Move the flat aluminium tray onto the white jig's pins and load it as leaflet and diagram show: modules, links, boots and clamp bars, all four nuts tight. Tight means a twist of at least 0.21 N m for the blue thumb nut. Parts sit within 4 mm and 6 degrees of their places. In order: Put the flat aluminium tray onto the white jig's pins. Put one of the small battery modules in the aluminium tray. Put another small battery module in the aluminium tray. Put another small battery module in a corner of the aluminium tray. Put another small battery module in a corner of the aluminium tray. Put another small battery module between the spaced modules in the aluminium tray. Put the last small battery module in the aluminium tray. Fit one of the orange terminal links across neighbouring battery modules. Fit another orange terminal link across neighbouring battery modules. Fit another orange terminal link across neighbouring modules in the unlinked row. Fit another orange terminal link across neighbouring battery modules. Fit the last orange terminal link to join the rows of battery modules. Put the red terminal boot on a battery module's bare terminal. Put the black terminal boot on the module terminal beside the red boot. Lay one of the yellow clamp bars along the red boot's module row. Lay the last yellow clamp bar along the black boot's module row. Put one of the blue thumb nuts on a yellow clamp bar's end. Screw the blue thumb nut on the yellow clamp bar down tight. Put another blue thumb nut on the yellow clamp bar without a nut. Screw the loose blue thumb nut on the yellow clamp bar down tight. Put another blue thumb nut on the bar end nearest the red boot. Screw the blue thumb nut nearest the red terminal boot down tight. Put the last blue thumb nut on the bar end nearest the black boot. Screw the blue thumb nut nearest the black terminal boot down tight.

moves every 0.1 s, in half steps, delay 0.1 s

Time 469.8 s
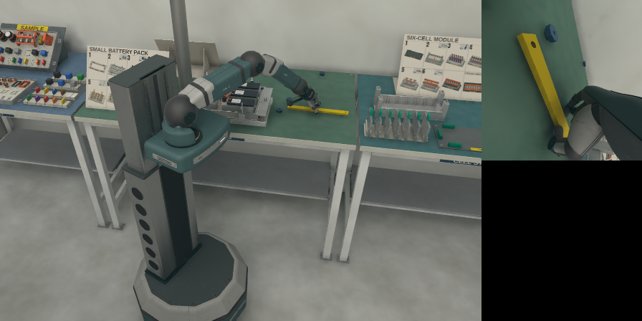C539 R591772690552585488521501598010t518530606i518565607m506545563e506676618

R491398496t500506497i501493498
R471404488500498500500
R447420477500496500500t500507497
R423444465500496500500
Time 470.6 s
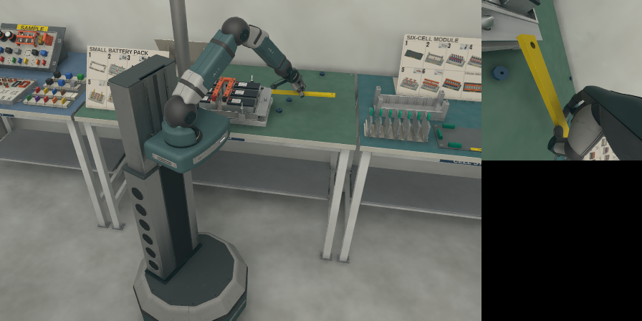C539 R564747679553584491515501599010t518530606i518564608m506545563e490640608

R403480457499492502500
R403482457497492501500
R403482457497492501500
R402480459499492502500
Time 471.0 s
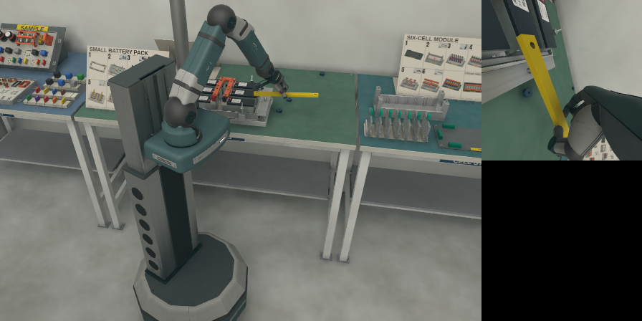C539 R543743669554584494509501600010t518530606i518564608m506545563e479628601

R404480459499490502500
R407482458497490501500
R412484461499490502500
R430486470499492502500
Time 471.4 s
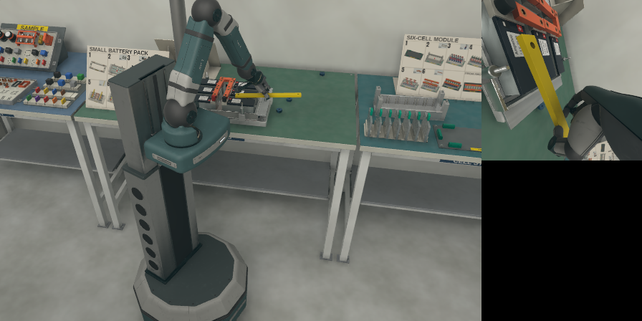C539 R526739662554584497502502600010t518530606i518564608m506545563e470621595

R450490479499494502500
R474496489
R490498498500498500500
hold
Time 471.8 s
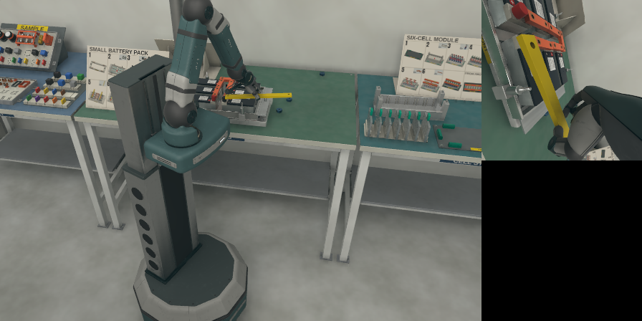C539 R517737658554584499499502600010t518530606i518564608m506545563e464617589

hold
B500500501
B500500508
B500500521
B500500535
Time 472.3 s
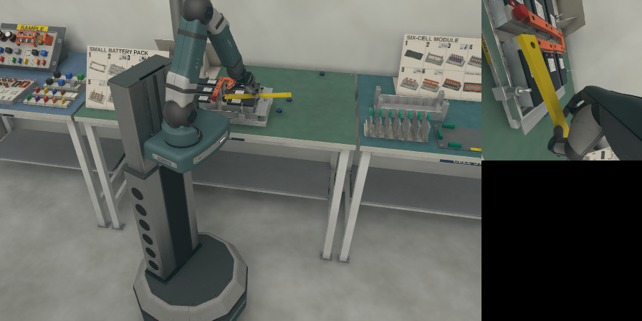C539 R515737659554584500497502600010t518530606i518564608m506545563e463617590

B500500548
R497500501 B500500559
B500500567
B500500571
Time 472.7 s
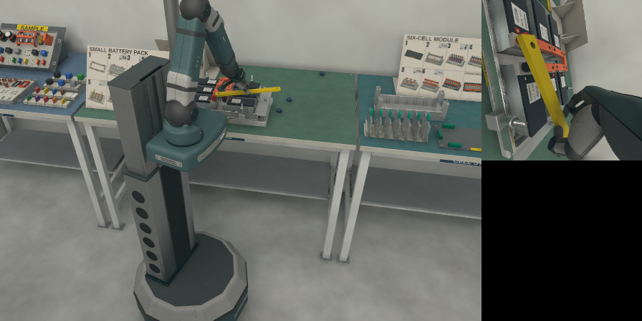C539 R503737669553584507484502599010t518530606i518564608m506545563e461617593

B500500573
B500500571
B500500565
B500500557
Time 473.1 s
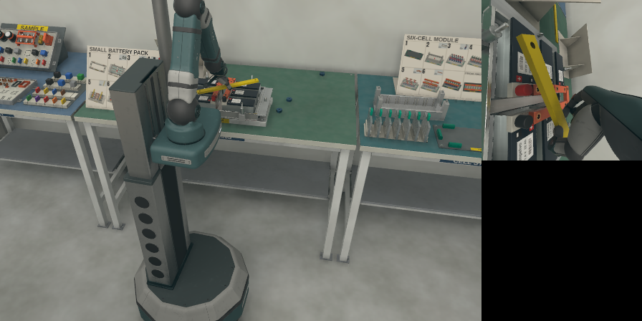C539 R477737684550584520460502592010t518530606i518564608m506545563e454617600

R500498500 B499500547
B499500534
B500500520
R502498499 B501500508
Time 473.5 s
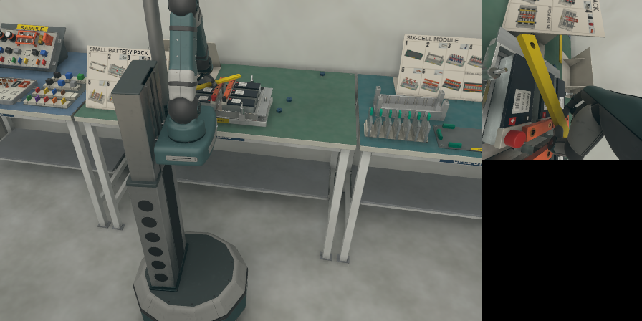C539 R463737688547584526450502586010t518530606i518564608m506545563e451617602

B506500508
B514500517
B522501528
R502500499 B529501538
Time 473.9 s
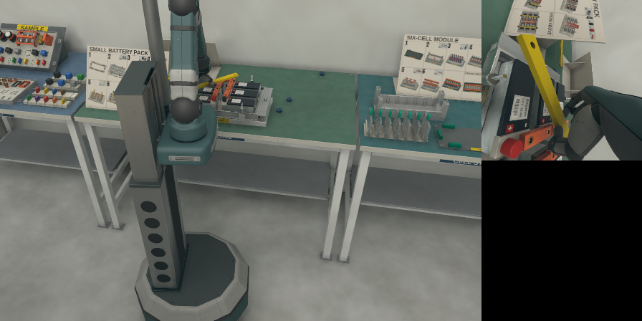C539 R461737689546584528446502584010t518530606i518564608m506545563e452617603

B536501546
B543502555
R500498500 B548503563
B553503569
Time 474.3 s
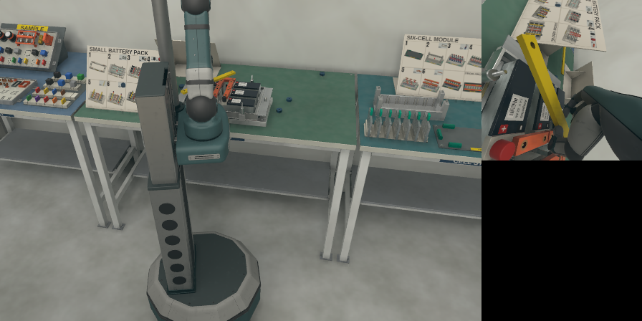C539 R459737693541584535433502574010t518530606i518564608m506545563e466617607

B556504572
B559504577
B559504577
B559504578
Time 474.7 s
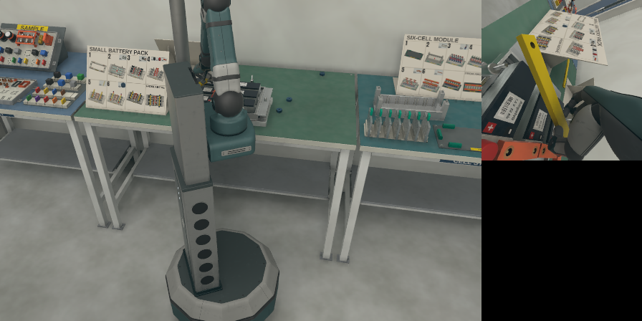C539 R456737697532584543418502557010t518530606i518564608m506545563e483617615

B558504577
B556504574
B553504569
B549503563
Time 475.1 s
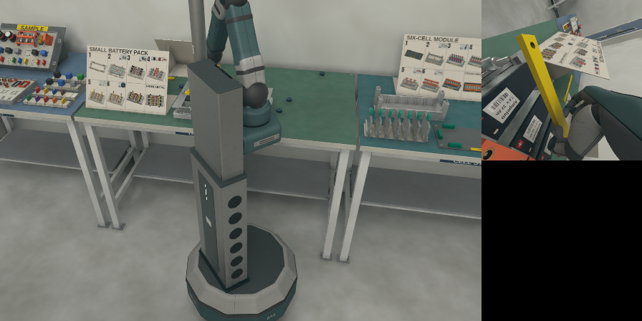C539 R451737700521584550407502536010t518530606i518564608m506545563e496617626

Rt499507497i501493496 B543503556
B537502548
B530502538
B522501529
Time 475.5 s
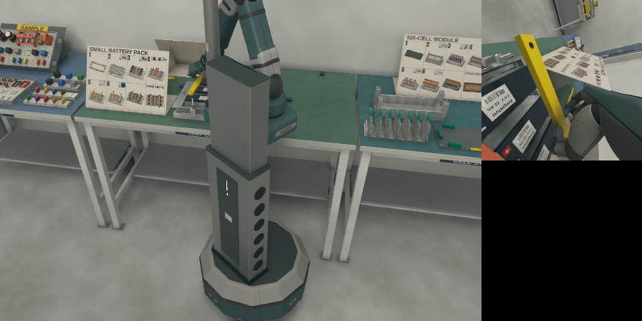C539 R448737702513584552402502522010t517530606i518564607m506545563e502617634

B515501519
R500500498
R502500500
hold
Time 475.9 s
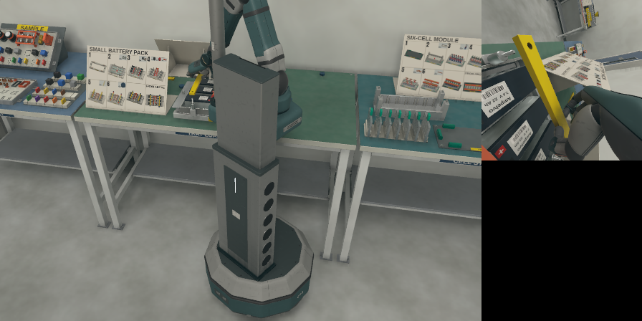C539 R447737703510584553401502516010t517530606i518564607m506545563e505617638

hold
hold
hold
hold
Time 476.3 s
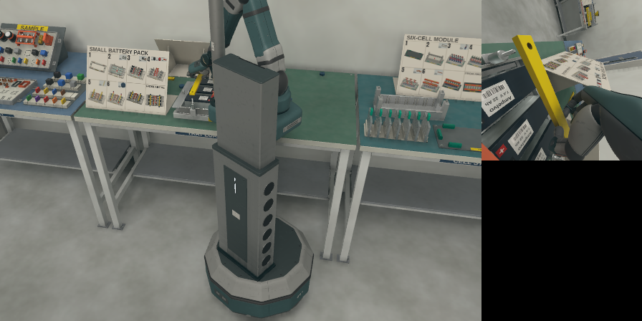C539 R447738703510584553401502516010t517530606i518564607m506545563e505617638

hold
hold
R498514500502498498500
R498528500504496499500
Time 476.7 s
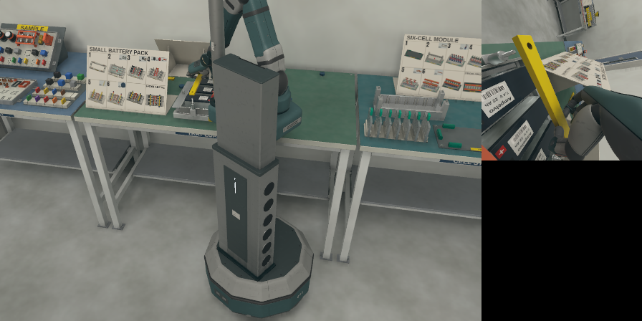C539 R447738703510584553401502516010t517530606i518564607m506545563e504618639

R498522500504496499500
hold
hold
hold
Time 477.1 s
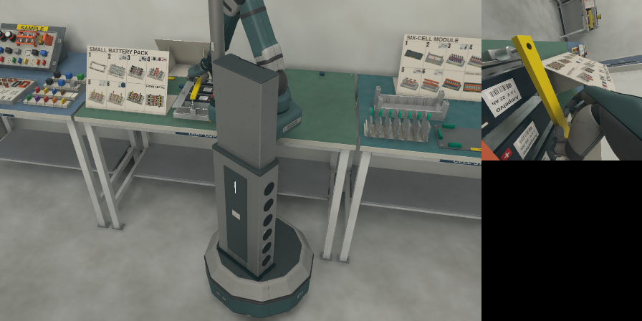C539 R446742703510583555401502514010t517530606i518564607m506545563e502619641

R500500500
hold
hold
R502500500
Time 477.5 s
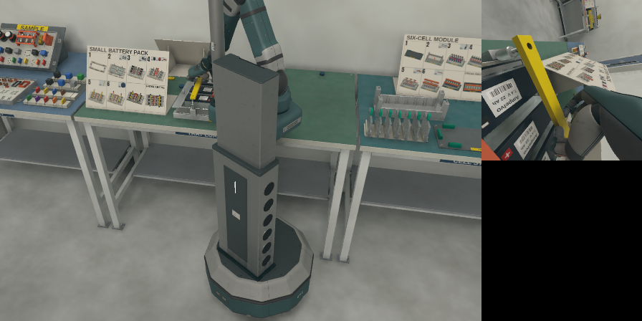C539 R446742703510583555401502514010t517530606i518564607m506545563e502619641

hold
hold
hold
R500502500496504501500
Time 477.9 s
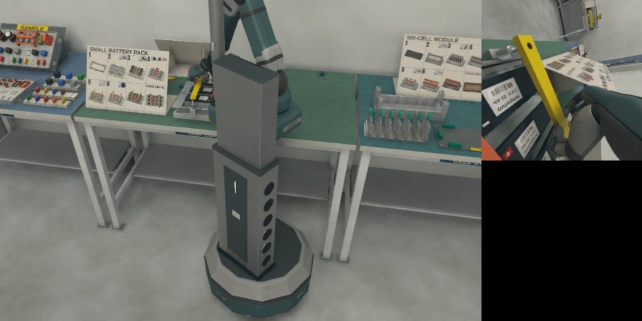C539 R447742703510583555401502514010t517530606i518564607m506545563e502619641

R500506500493508505500
R500510500495506503500
R500510498t501506498
R500510498
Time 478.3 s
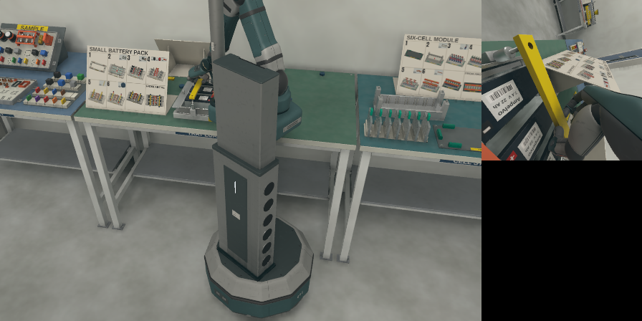C539 R447744703510585552402501518010t517530606i518564607m506545563e501620643

R500512498
R500516500
R500516500
R500516500
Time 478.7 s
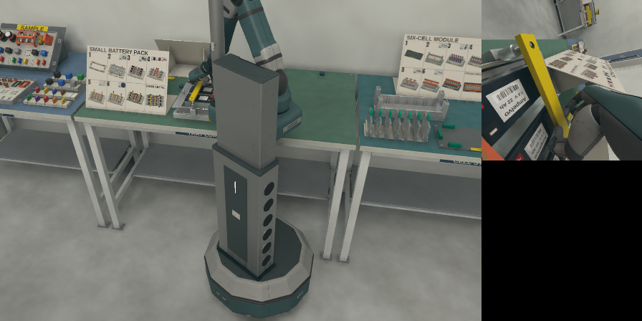C539 R447747703510585552402501517010t517529607i518564607m506545563e499622645

R502516500
R500516500
R500516500
R500510500
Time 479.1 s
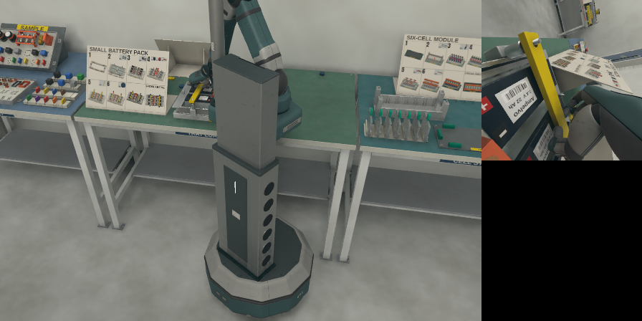C539 R447751703510585552402501517010t517529607i518564607m506545563e496624647

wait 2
Rt500503499i500496499
Rt501500500i500499500
Rt500498500i500502500
Rt500495500i500504500
Rt499493501i499506500m500499503
R500502500t499493502i499507501m500500506
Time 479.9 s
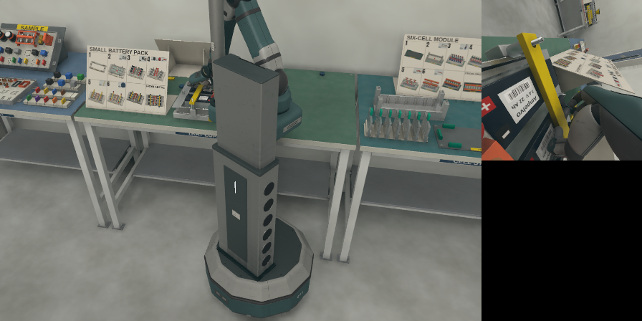C539 R447751703510585552402501517013t517527606i518566607m506545563e496624648

Rt500495500i499506501m500499507
Ri499504501m500500506
R502492500t500496499i499505500m500500505
R502474500t500498500i499505501
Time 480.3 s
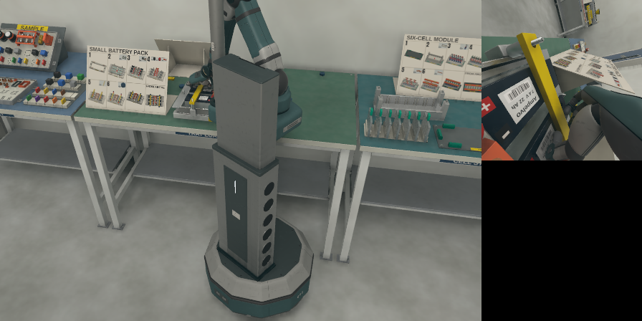C539 R447751703510585552402501517022t517520606i517572607m506544571e497624647

R500458500t500501500i500501500m500500502
R500448498i500498500m500500501
R500450500
R500462500i500498500
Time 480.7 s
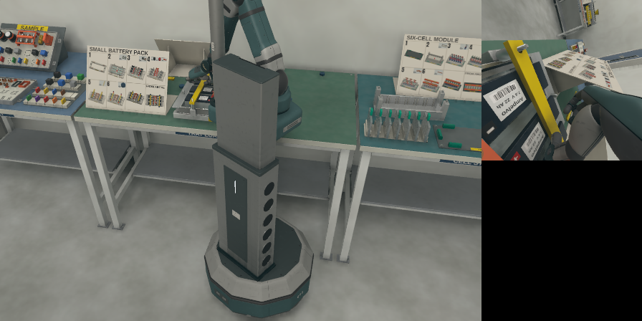C539 R447742703510585552402501517024t517520606i516574607m506544574e503619641

R502476500
hold
R500498502
hold
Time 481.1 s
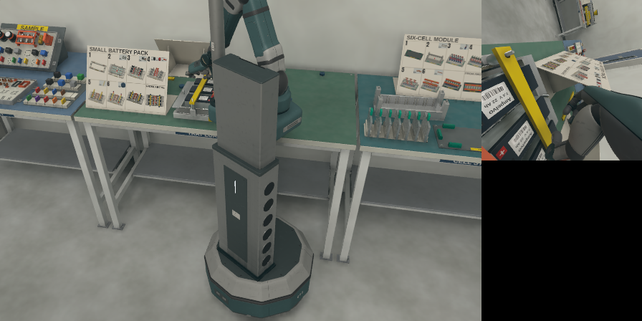C539 R447738703510585552402501517022t517521606i516573608m506544574e505618639

hold
B499500501
B498500505
B497500512
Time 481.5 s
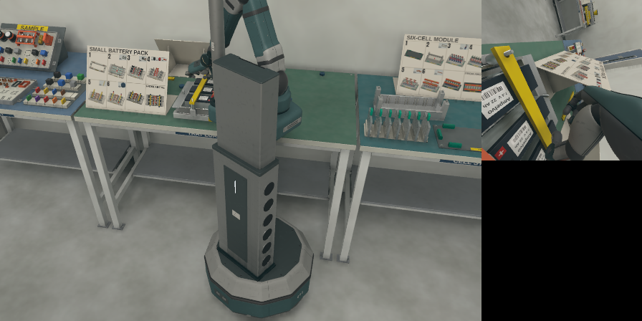C539 R447738703510585552402501517022t517521606i516573608m506544574e505618638

B495500519
B493500525
B492500532
R499498498 B490500538
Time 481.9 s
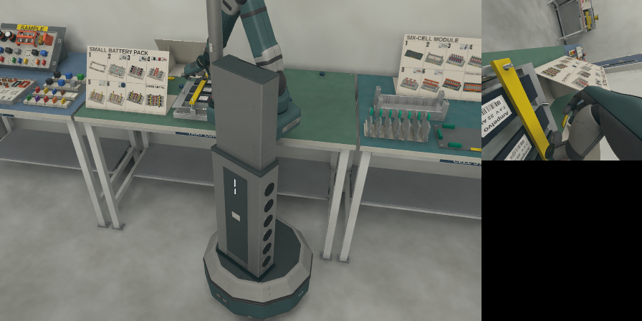C539 R441738698508585552401501513022t517521606i516573608m506544574e502618636

B488499543
B487499550
B486499556
B484499560
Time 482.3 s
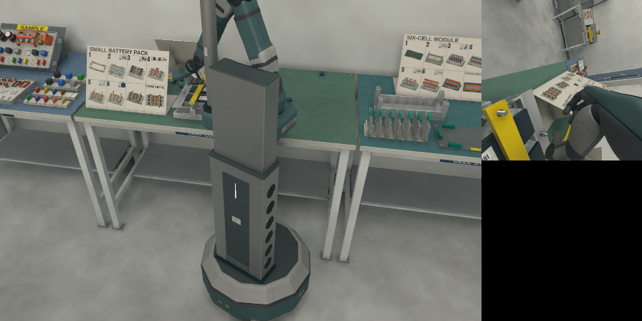C539 R425737682501585553400501499022t517521606i516573608m506544574e493618629

B482499565
R499500497 B481498570
B480498575
B479498578
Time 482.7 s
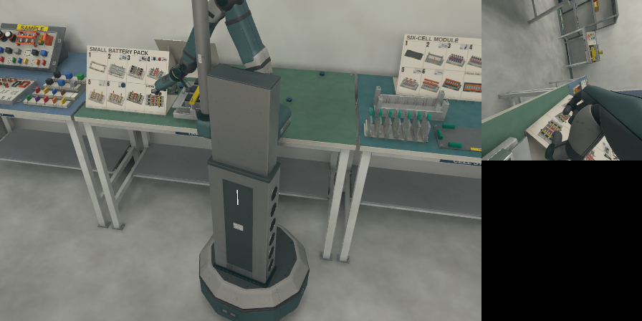C539 R408738658491585552402501481022t517521606i516573608m506544574e484618617

B478498581
B477498584
B477497586
B477497588
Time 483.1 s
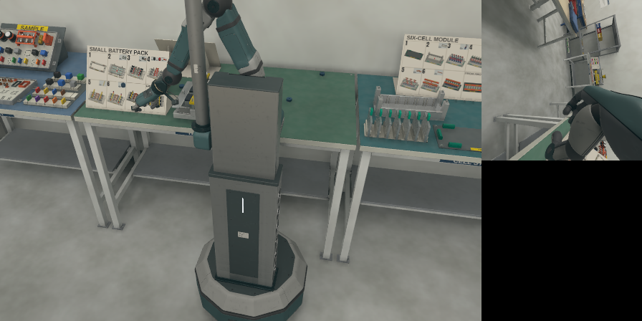C539 R392738624479585549409501459022t517521606i516573608m506544574e476618601

R502500499 B476497588
B475497587
B475497588
B475497588
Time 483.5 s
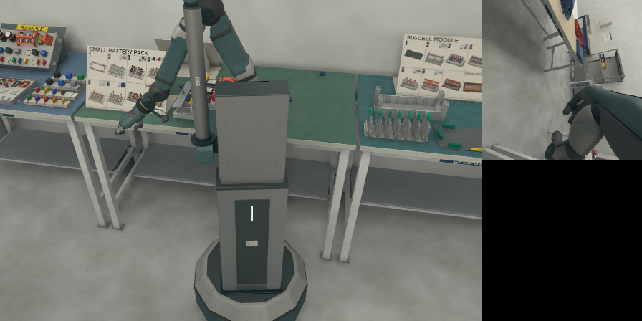C539 R385738583467585542422501437022t517521606i516573608m506544574e472618582

B476497587
B476497586
B476497584
B476497581
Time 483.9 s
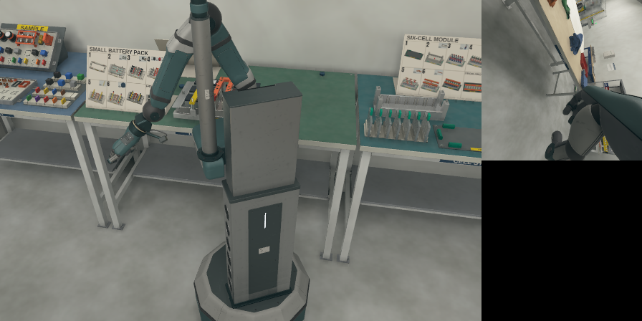C539 R389738540458585532442501419022t517521606i516573608m506544574e473618563

B477497578
B478497576
B479497573
B479497569
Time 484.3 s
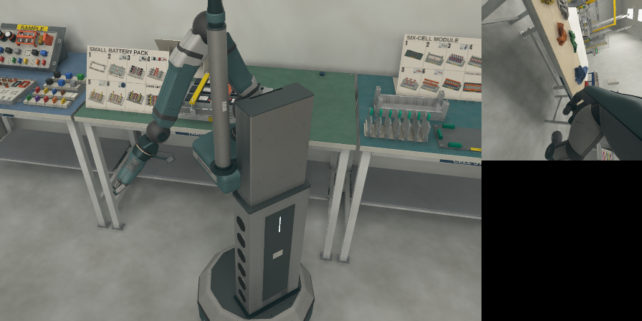C539 R403738503451585520463501407022t517521606i516573608m506544574e478618545

B480498566
B482498562
B483498560
B484498556
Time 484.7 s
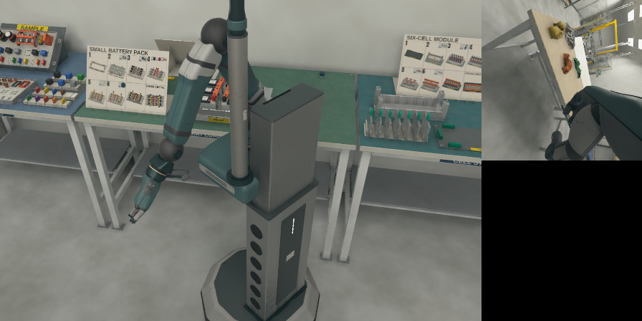C539 R421738475448585510483501401022t517521606i516573608m506544574e486618532

R500500500 B486498551
B487498546
B489498541
B490498535
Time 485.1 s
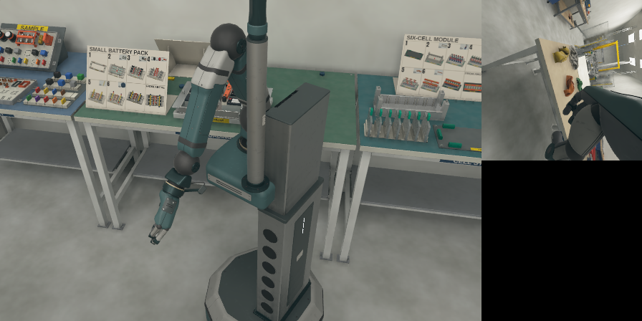C539 R437738457447585502498501400022t517521606i516573608m506544574e492618524

B492498531
B493498526
R499498502 B495498520
B496498514
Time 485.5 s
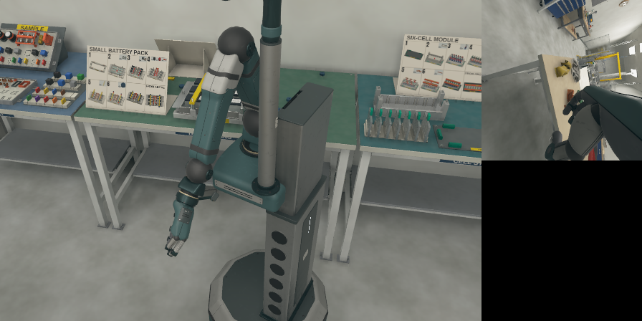C539 R448738448447585497507501400022t517521606i516573608m506544574e497618520

R499500502 B498498508
hold
hold
hold
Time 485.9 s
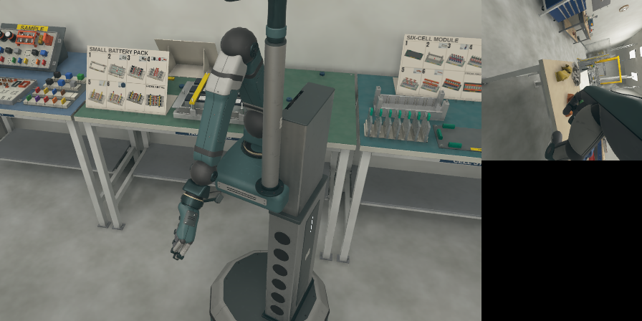C539 R450738446447585497508501400022t517521606i516573608m506544574e498618519

hold
B502500498
B507500493
B515500487
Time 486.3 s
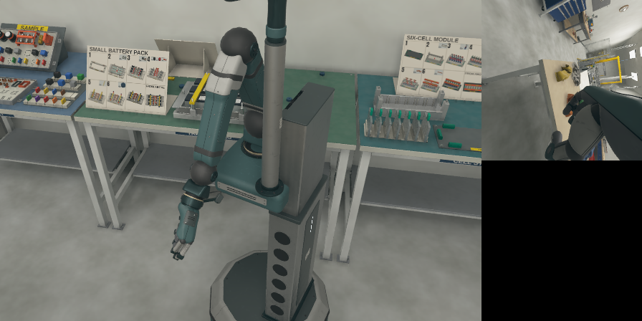C539 R450738446447585497508501400022t517521606i516573608m506544574e497618519

B524500483
B532500480
R499500502 B539500474
B545499466
